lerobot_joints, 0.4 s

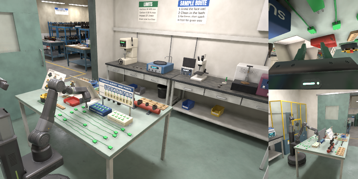R joints -14 38 70 53 52 99, 653 247 81, 28 71 -64, -93 37 0, 43. Torso joints 282. Base. Camera -378 -1280 948, 73 58 -36, 63 -77 4
{"j1.pos": -13.7, "j2.pos": 37.6, "j3.pos": 70.3, "j4.pos": 52.6, "j5.pos": 51.5, "j6.pos": 98.7, "grip.pos": 40, "t1.pos": 281.9, "forward.pos": 0.0, "left.pos": 0.0, "turn_left.pos": 0.0}

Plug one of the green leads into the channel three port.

{"j1.pos": -13.9, "j2.pos": 37.0, "j3.pos": 69.9, "j4.pos": 51.9, "j5.pos": 52.1, "j6.pos": 99.8, "grip.pos": 40, "t1.pos": 248.9, "forward.pos": 0.0, "left.pos": 0.0, "turn_left.pos": 0.0}
